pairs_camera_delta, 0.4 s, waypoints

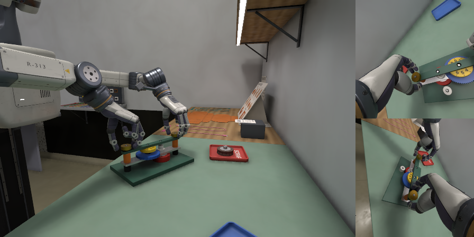R -159 80 602, -1 98 19, 86 -10 51, 37, tips 15 20 124, 23 72 126, 7 73 126, -10 41 63, -21 38 57. L -12 52 733, 0 98 20, -83 -11 55, 37, tips 15 -21 124, 24 -73 126, 7 -73 125, -10 -40 65, -22 -39 58. Base. Camera 1121, 0 -98 -20

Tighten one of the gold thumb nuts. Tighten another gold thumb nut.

R: position x=+1 y=+0 z=+0 rotation rx=+0.6 ry=-35.9 rz=-7.6 grip=+1 thumb thumb_x=+0 thumb_y=+0 thumb_z=+0 index index_x=+0 index_y=+0 index_z=+0 middle middle_x=+0 middle_y=+0 middle_z=+0 ring ring_x=+0 ring_y=+0 ring_z=+3 little little_x=+0 little_y=+1 little_z=+2 | L: position x=+2 y=+1 z=-1 rotation rx=+0.2 ry=-35.6 rz=-7.6 grip=-1 thumb thumb_x=+1 thumb_y=+1 thumb_z=+0 index index_x=+0 index_y=+0 index_z=+0 middle middle_x=+0 middle_y=-1 middle_z=+0 ring ring_x=+0 ring_y=+0 ring_z=+1 little little_x=+1 little_y=+0 little_z=+2
